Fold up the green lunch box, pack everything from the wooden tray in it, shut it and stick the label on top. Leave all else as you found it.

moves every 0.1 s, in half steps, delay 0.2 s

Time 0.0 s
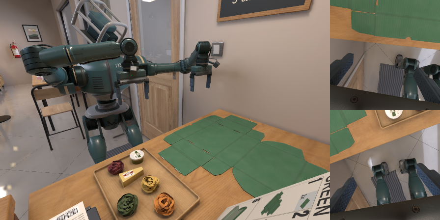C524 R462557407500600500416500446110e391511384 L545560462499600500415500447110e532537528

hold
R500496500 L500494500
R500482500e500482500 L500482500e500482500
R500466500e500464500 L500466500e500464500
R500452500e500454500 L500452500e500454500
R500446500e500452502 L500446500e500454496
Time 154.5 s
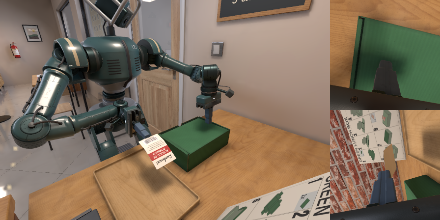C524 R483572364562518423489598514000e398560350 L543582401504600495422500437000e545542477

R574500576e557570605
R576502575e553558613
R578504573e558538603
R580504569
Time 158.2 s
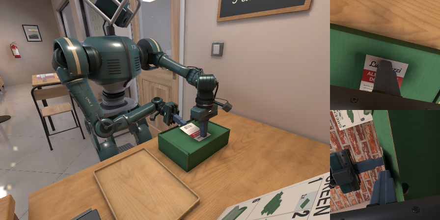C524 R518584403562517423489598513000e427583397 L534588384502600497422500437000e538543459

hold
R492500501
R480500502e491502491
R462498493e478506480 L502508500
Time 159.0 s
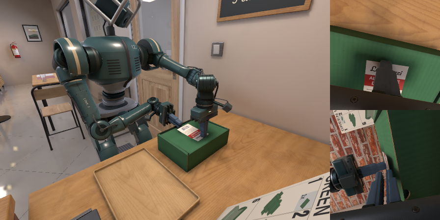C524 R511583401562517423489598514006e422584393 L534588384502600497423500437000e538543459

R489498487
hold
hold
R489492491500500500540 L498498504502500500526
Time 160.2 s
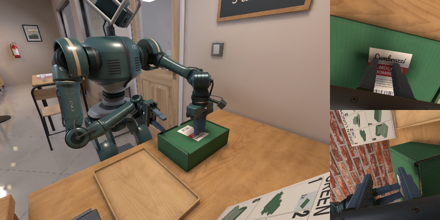C524 R494575387562518424489598514051e405585381 L530587389502600498422500437026e539544463

R461474469 L496490506
R464478471e472484472 L489488513
R472482478e478484474 L484492519
R485490487 L482500521
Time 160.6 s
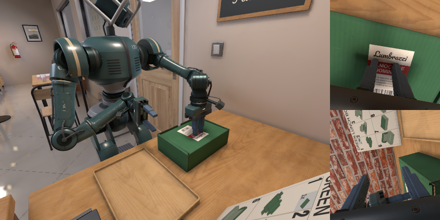C524 R485569380562518424489598514060e396582376 L529587390502600498422500437026e539545464

L484504521
L491512513
L496516506
L498504504
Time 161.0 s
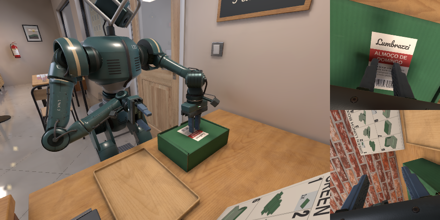C524 R481567377562518424489598514060e393580372 L526587394502600498422500437026e540546467

L496488506
L491488511
L484494519
L482500523
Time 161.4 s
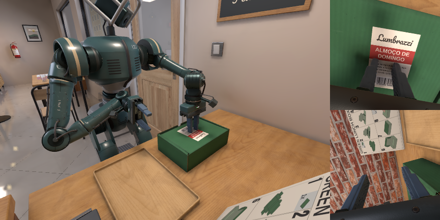C524 R481567377562518423489598514060e393580372 L525587395502600498422500437026e540547468

L482502521e509494517
L489512513e511488513
L498520506e507492509
R500500500 L500516500
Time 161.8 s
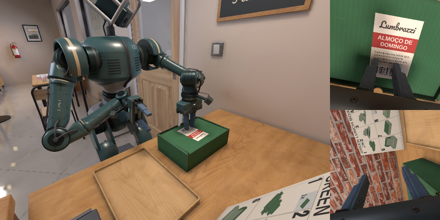C524 R481566377562518423489598514060e393580372 L522587400502600498422500437026e541547471

hold
hold
L500488500500500500534
L502466500
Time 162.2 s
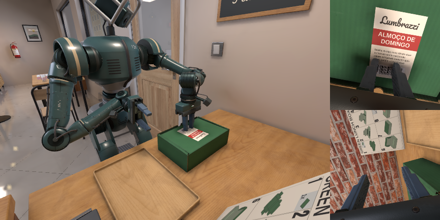C524 R481566377562518423489598514060e393580372 L521588400502600498422500437026e542546472

L505440506e518456500
L510430521e529434512
L522432546e535432541
L531440565e531450563
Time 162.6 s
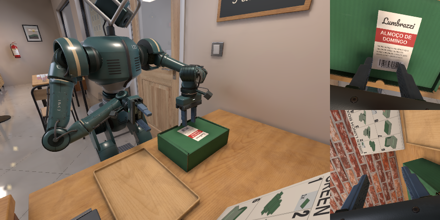C524 R481566377562518423489598514060e393580372 L522578402502600497422500437054e546538472

L529454563e523458560
L522468548e516460548
L512484525
L503494508
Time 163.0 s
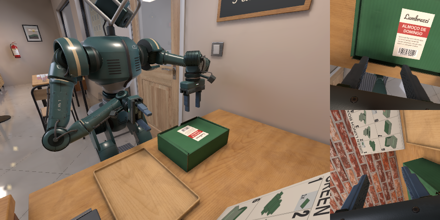C524 R481566377562518424489598514060e393580372 L527568413502600497422500437060e550530482

hold
hold
hold
hold
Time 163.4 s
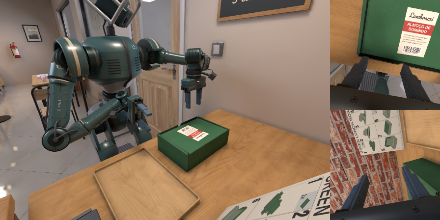C524 R481566377562518423489598514060e393580372 L528567416502600497422500437060e551527486

hold
hold
hold
hold
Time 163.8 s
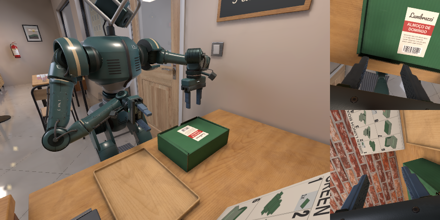C524 R481566377562518423489598514060e393580372 L528567415502600497422500437060e551527486

hold
hold
hold
hold
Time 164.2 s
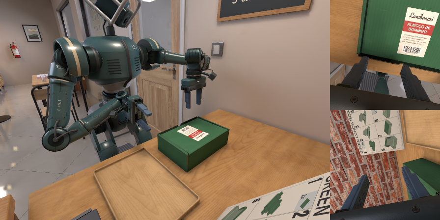C524 R481566377562518423489598514060e393580372 L528567415502600497422500437060e551527486

done
